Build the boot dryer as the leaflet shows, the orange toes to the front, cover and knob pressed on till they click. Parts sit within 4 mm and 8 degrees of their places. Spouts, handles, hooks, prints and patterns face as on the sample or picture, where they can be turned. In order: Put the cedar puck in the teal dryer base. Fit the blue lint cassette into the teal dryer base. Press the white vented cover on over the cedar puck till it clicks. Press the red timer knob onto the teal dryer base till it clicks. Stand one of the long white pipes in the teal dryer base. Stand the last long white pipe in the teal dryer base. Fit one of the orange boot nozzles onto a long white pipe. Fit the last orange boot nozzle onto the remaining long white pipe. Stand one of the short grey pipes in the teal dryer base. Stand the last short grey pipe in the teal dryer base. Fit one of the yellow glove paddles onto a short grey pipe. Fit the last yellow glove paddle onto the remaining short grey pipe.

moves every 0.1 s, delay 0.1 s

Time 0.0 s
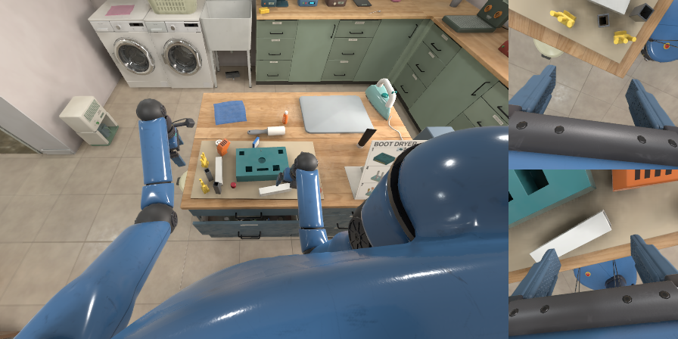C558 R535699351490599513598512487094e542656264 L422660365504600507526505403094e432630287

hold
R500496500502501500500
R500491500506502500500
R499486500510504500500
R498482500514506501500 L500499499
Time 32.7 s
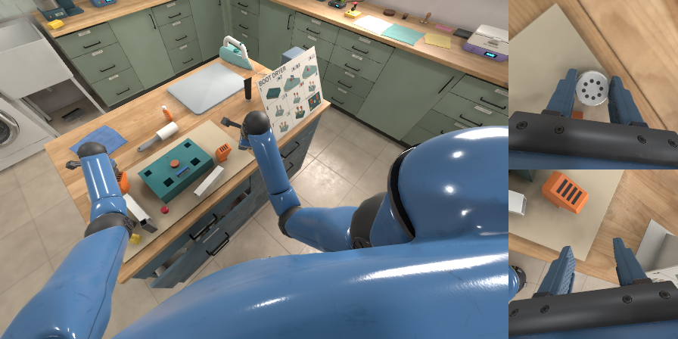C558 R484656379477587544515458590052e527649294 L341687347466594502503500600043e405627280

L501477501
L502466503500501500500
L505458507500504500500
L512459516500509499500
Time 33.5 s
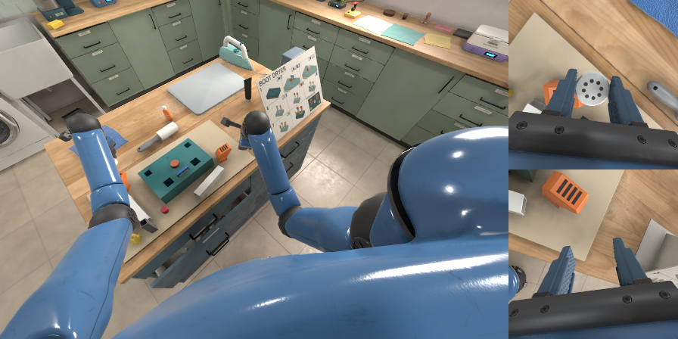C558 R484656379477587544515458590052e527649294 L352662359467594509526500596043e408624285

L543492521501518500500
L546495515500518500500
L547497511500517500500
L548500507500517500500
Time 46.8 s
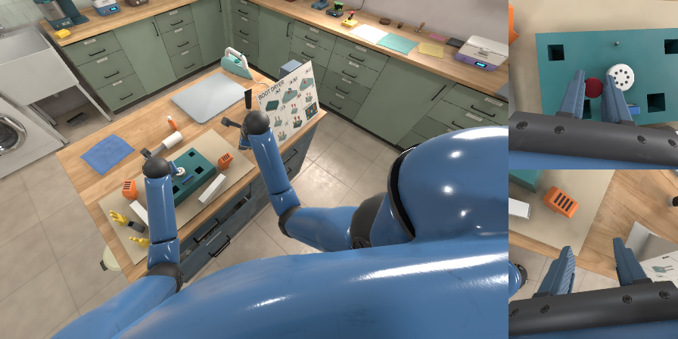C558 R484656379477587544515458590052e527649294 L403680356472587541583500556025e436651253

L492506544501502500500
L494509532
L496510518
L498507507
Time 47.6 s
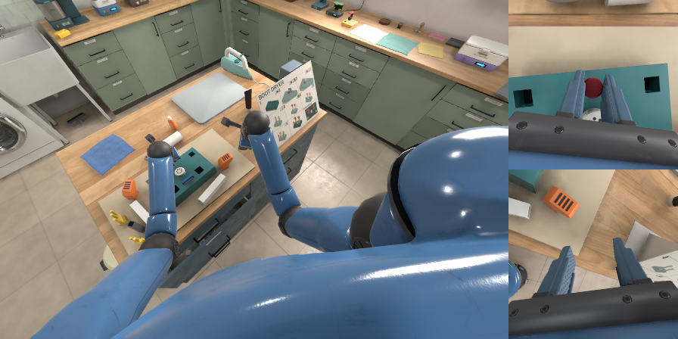C558 R484656380477587544515458590052e527649294 L400684374473586542584500555025e432642271

hold
hold
L500500500
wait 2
L500503499
L500505499499501500500
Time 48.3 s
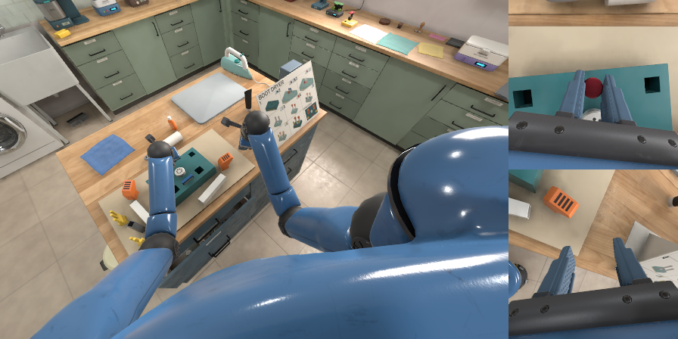C558 R484656379477587544515458590052e527649294 L400684374473586542584500555025e432642271

L500506500
L500505500
L500506500
L500507499
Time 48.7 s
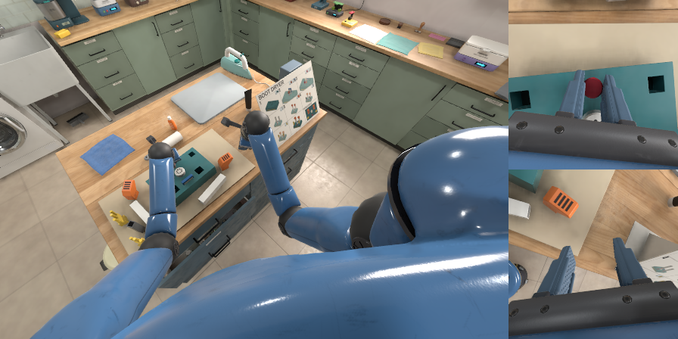C558 R484656379477587544515458590052e527649294 L400687374473587542584500554025e432642271

L500507499
L500507499499500499500
L500506498
hold
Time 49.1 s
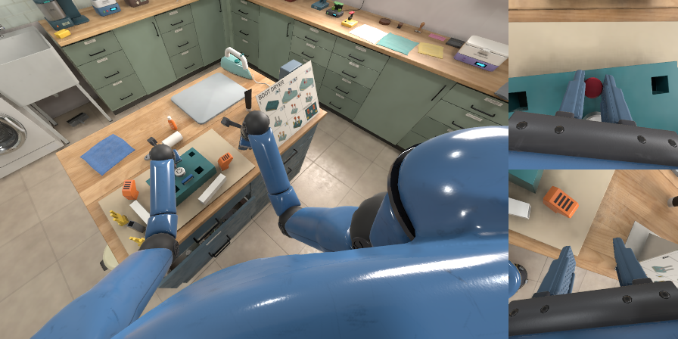C558 R484656380477587544515458590052e527649294 L400689374473587542584500554025e432642271

hold
L500503499499500500500
L500501499500500500518
hold
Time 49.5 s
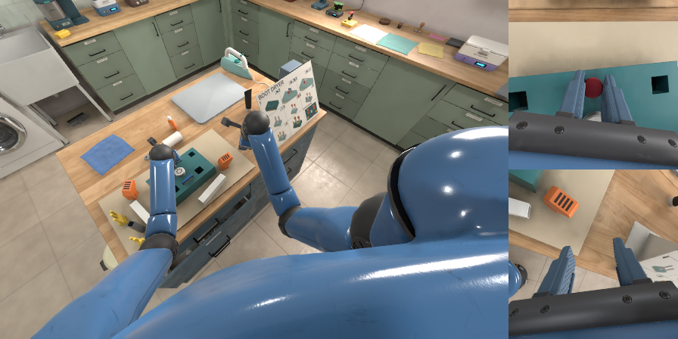C558 R484656379477587544515458590052e527649294 L400689374473587542584500554025e432642271

L500500500
L500499500
hold
hold
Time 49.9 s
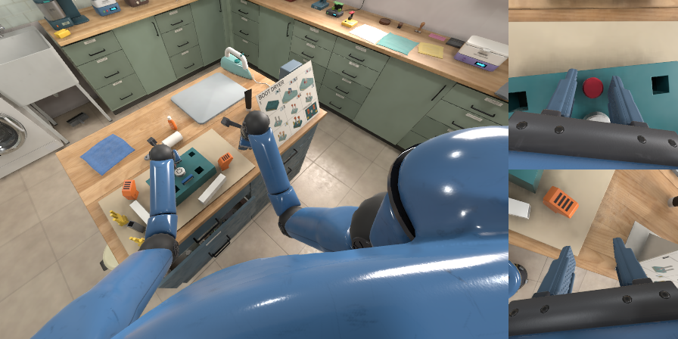C558 R484656379477587544515458590052e527649294 L400689373473587542584500554043e432642271

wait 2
L500494501
L499489502
L499487503
L499489502
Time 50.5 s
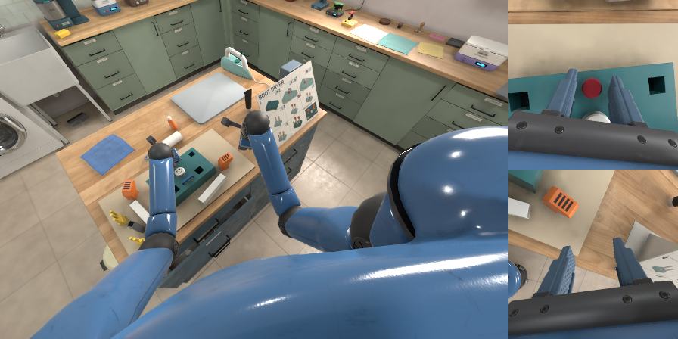C558 R484656379477587544515458590052e527649294 L400687374473587542584500554043e432642271

L499493502
hold
hold
L500500499500500500465
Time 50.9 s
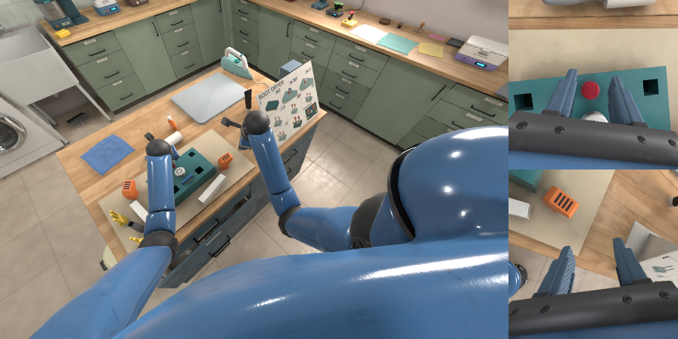C558 R484656379477587544515458590052e527649294 L399684375473587542584500554043e432641272

hold
hold
hold
hold
hold
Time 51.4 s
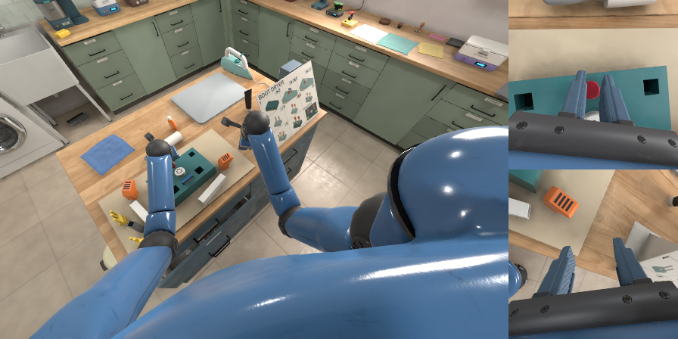C558 R484656379477587544515458590052e527649294 L399684375473587542584500554014e431641272

L500500500
L500503500
L500507500
L500509499499500500500
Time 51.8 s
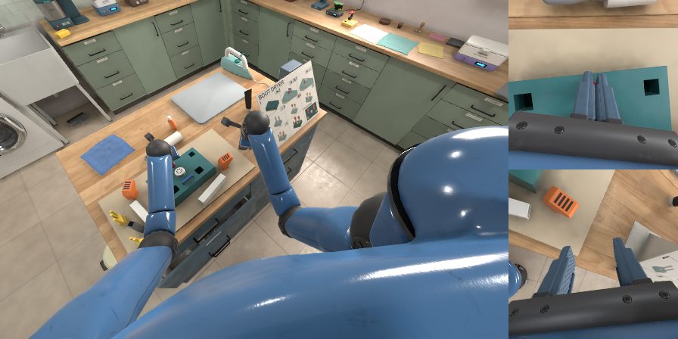C558 R484656379477587544515458590052e527649294 L399684375473587542584500554005e432641272

L500511498498499499500
L499516498
L499520497497500499500
L499523497
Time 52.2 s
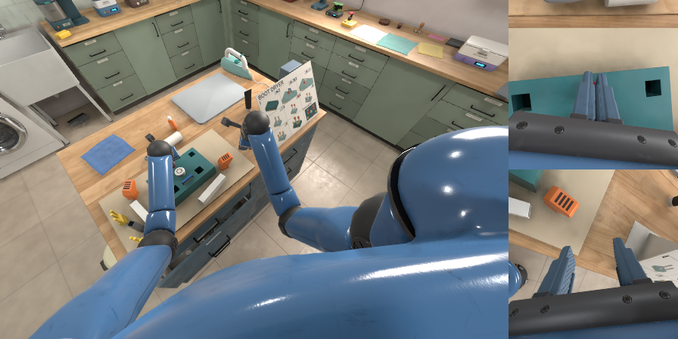C558 R484656380477587544515458590052e527649295 L398686376473587542584500554005e431641274

L499525497496500498500
L499526497
L499528497
hold
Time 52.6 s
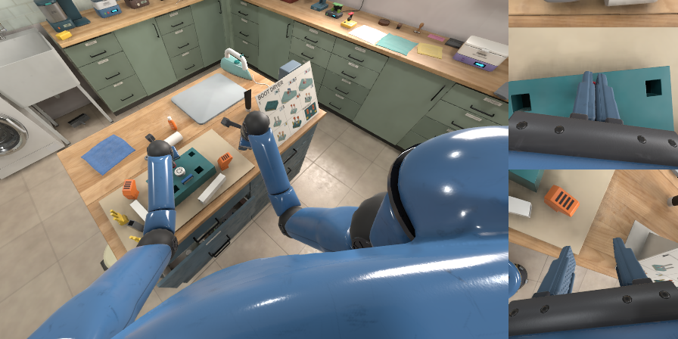C558 R484656380477586545515458589052e526649296 L398686377473587542584500554005e430641275

hold
L499519498497500499500
L500511499498500499500
L500504500499500499500
L500497500500500500500
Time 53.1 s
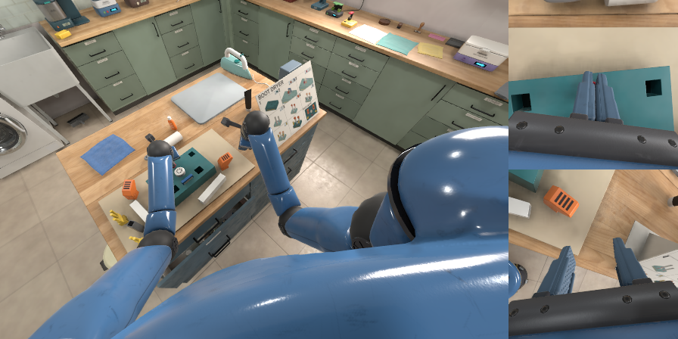C558 R484656380477587544515458590052e527649294 L399685375473587542584500554005e431641273

L499489499
L497482495499499499540
L489483483494497496540
L480489471490495493540
